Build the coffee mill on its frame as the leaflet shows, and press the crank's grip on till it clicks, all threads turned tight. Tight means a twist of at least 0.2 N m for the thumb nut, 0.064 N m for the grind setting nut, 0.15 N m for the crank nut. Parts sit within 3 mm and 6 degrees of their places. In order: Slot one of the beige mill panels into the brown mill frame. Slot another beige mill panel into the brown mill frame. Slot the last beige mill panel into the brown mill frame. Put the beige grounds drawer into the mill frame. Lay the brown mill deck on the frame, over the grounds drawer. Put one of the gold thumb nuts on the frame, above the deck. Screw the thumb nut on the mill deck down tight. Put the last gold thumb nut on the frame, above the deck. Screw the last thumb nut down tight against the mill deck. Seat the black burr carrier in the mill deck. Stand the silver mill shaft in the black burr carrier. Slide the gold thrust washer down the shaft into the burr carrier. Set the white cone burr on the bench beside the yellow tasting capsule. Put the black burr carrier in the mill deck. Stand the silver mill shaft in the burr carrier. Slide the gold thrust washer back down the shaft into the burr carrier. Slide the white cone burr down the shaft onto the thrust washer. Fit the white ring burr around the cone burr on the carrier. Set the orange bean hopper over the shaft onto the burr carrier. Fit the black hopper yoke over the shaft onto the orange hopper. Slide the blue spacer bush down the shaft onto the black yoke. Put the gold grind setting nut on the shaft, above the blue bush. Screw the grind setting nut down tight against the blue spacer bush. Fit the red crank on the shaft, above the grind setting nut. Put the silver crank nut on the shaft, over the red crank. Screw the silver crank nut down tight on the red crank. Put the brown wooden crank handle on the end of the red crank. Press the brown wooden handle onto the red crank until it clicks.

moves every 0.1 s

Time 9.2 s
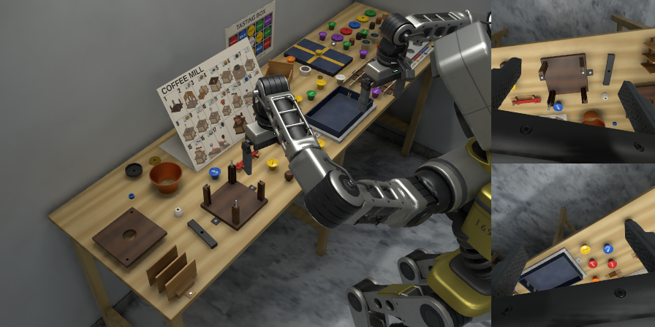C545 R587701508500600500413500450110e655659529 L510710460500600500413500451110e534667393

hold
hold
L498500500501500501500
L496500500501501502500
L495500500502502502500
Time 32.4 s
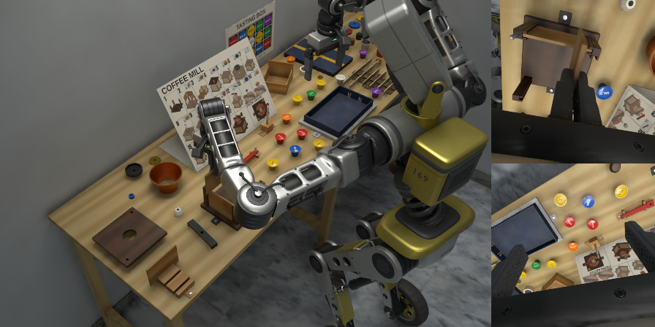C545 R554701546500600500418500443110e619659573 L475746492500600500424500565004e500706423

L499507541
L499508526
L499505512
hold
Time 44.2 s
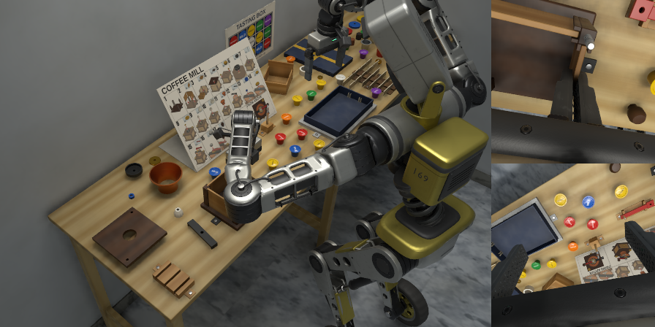C545 R554701546500600500418500443110e619659573 L496769507500600500565500576004e494715435

L500501500500500500514
hold
hold
hold
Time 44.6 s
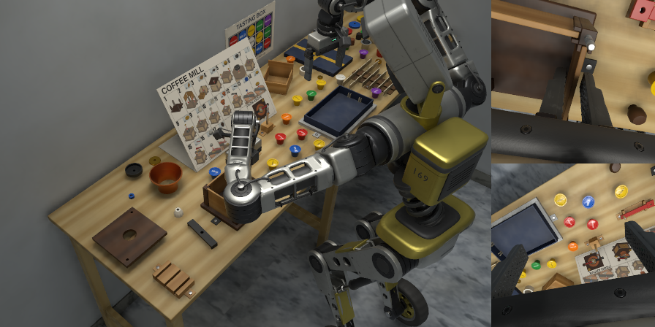C545 R554701546500600500418500443110e619659573 L496770507500600500565500576018e494715435

hold
hold
hold
L500492501
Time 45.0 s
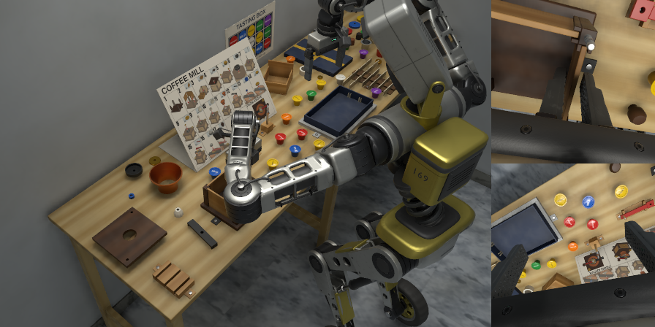C545 R554701546500600500418500443110e619659573 L496769507500600500565500576018e494715435

L500484501
L500478500
L500474499
L500464500
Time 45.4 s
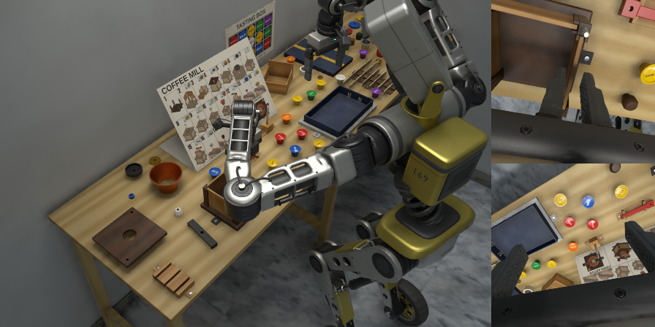C545 R554701546500600500418500443110e619659573 L496759507500600500565500576018e494713435

L500457500
L500463500
L500475500
L500488500
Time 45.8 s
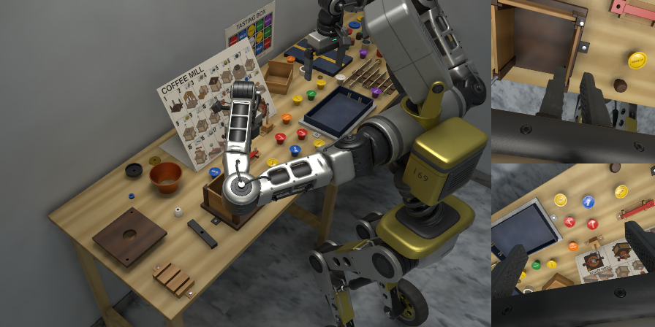C545 R554701546500600500418500443110e619659573 L496744507500600501565499576018e492712438

L500496500
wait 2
B499500501
B498500508
B496500521
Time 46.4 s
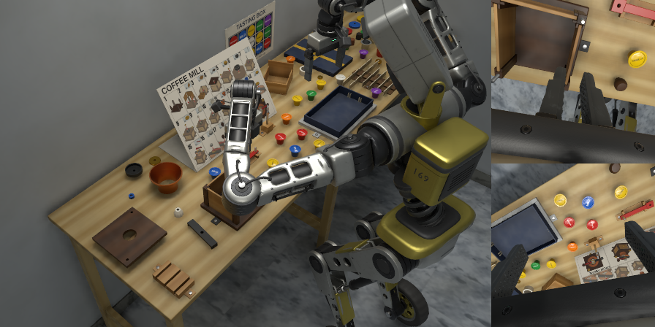C545 R554701545500600500419500442110e619659573 L496744506500600500564500576018e493712437

B493500537
L500500498 B490500550
R500500498 B488499561
L500500499 B487499567
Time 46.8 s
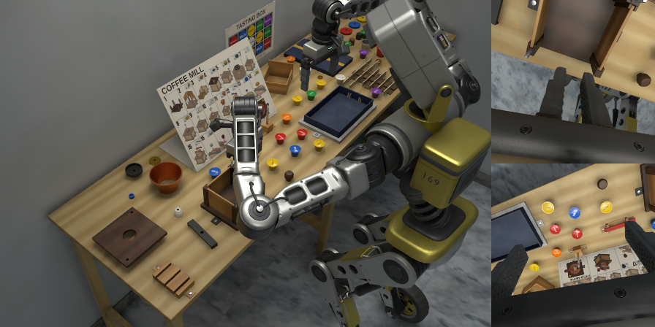C545 R548701532500600500428500431110e609659569 L496744485500600500553500585018e504712417

B487499570
B487499569
B488499565
B489499557
